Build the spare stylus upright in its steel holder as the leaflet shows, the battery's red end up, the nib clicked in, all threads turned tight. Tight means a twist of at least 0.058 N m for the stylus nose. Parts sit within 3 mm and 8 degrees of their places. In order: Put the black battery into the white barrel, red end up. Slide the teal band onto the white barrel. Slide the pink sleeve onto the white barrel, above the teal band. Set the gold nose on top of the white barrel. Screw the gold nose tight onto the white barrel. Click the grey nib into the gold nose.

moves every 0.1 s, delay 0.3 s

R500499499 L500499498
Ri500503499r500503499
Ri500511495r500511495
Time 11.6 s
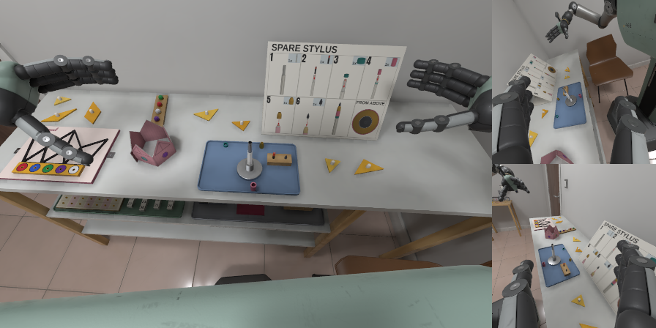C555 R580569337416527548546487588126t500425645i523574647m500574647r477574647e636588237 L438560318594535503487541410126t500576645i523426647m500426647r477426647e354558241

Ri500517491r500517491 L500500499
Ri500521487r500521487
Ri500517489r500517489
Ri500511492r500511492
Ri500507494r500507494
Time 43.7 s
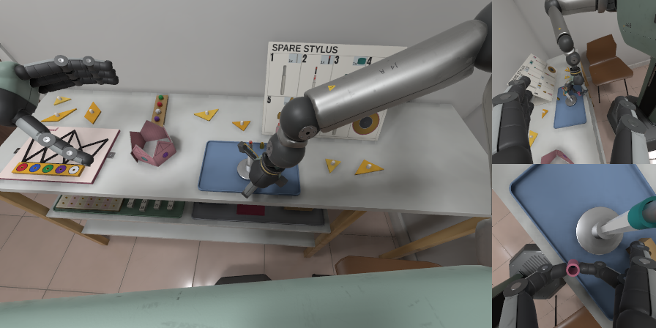C555 R506636331477595520561498579013t500483628i523588641m500513630r477588641e586526322 L438560318594535503487541410126t500576645i523426647m500426647r477426647e354558241

R499456525500511500500
R499469528500508500500r500499500
R499480527500505500500i500497501r500501499
R499493516r500500499
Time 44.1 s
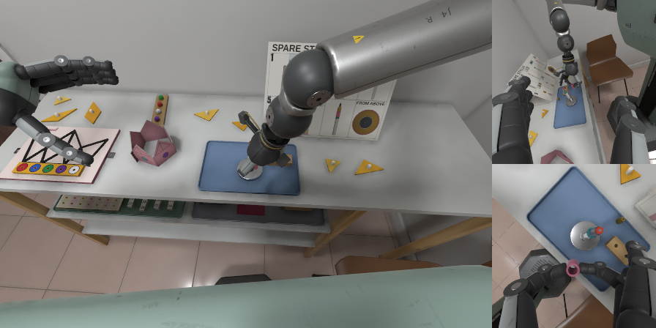C555 R505615337481595524573498569013t500483628i523581644m500513630r477585643e586512316 L438560318594535503487541410126t500576645i523426647m500426647r477426647e354558241

R500500506r500498501
R501502500r500496502
Rr500495502
hold
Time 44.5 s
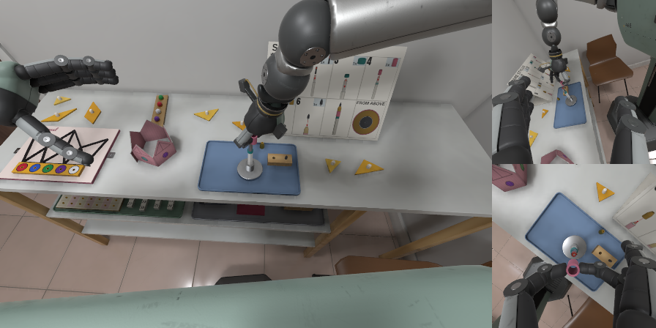C555 R505608346482595525577498564013t500483628i523578645m500513630r477584642e585511316 L438560318594535503487541410126t500576645i523426647m500426647r477426647e354558241

hold
hold
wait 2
R501500500
R500500502
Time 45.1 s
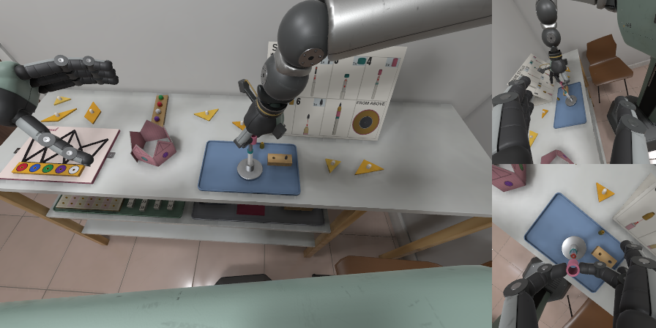C555 R505608346482595525577498564013t500483628i523578645m500513630r477578645e585511316 L438560318594535503487541410126t500576645i523426647m500426647r477426647e354558241

R498501503
R498501504
R498501503
R499502502
R500503501
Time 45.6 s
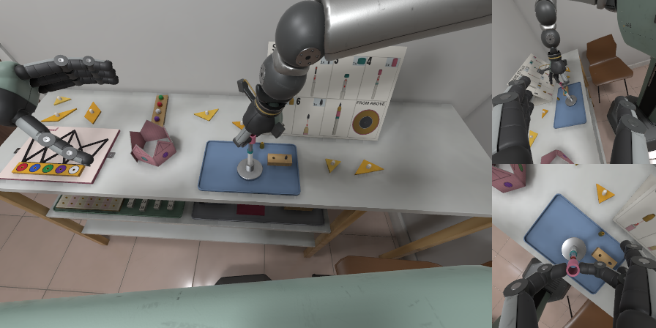C555 R504609348482595525577498564013t500483628i523577645m500513630r477578645e584511316 L438560318594535503487541410126t500576645i523426647m500426647r477426647e354558241

R500504500
R501504500
R501505499
R501505499
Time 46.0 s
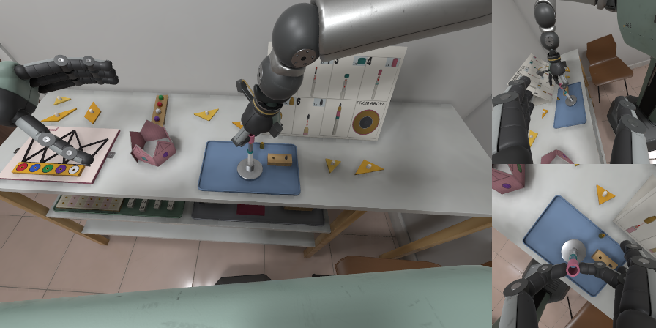C555 R503610349482595525577498564013t500483628i523577645m500513630r477578645e583512317 L438560318594535503487541410126t500576645i523426647m500426647r477426647e354558241

R501505499
R501504499
R501504499
R501505499
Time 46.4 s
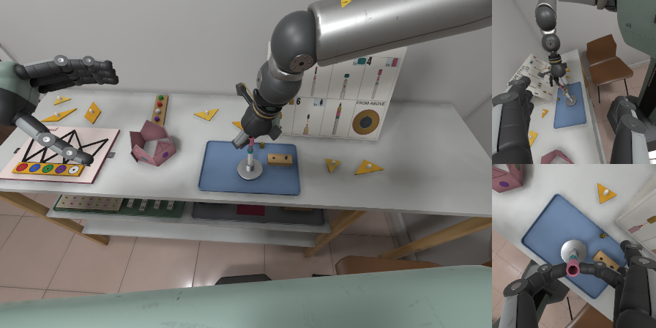C555 R503613349482595525577498564013t500483628i523577645m500513630r477578645e583514318 L438560318594535503487541410126t500576645i523426647m500426647r477426647e354558241

R501505499
R501504499
R501504499
R501505499
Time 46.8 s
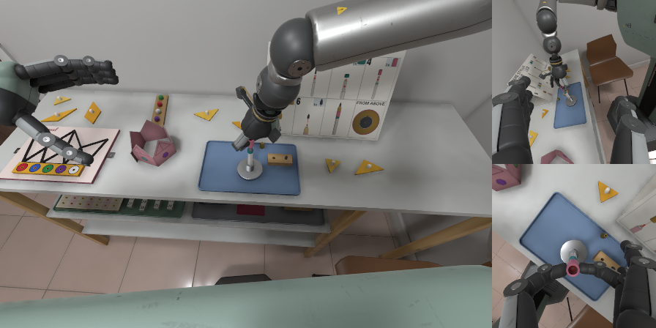C555 R503615349482595525577498564013t500483628i523577645m500513630r477578645e583515319 L438560318594535503487541410126t500576645i523426647m500426647r477426647e354558241

R501505499
R501504499
R501504499
R501503499500501500500
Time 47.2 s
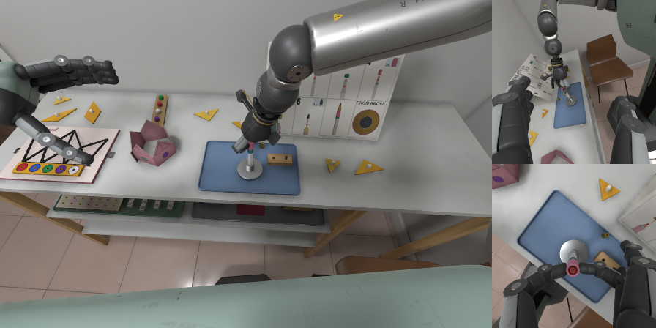C555 R503618349482595525577498564013t500483628i523577645m500513630r477578645e582516320 L438560318594535503487541410126t500576645i523426647m500426647r477426647e354558241

hold
R501500499
hold
hold
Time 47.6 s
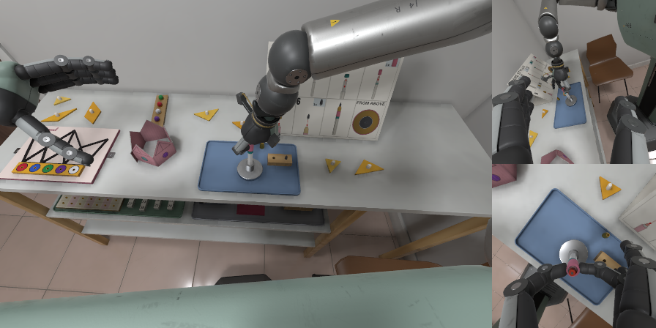C555 R503619349482595525577498563013t500483628i523577645m500513630r477578645e582518320 L438560318594535503487541410126t500576645i523426647m500426647r477426647e354558241

R501500499t500502499m500496499
Rt500499500m500499500
R501500499m500501500
R501498499t500499500
R501491499t500499500m500501499
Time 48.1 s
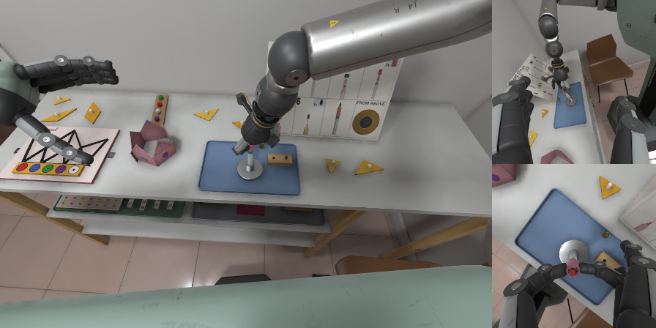C555 R503620349482595525577498563014t500482628i523577645m500514631r477578645e582518320 L438560318594535503487541410126t500576645i523426647m500426647r477426647e354558241

R501482499t500499500
R501475499t500495500i500502499m500505500r500502499
R502473500499502499500t500493500i500512493m500508500r500512494e499484493
R503483503497508498500t500495500i500514492m500507500r500514492e491488497
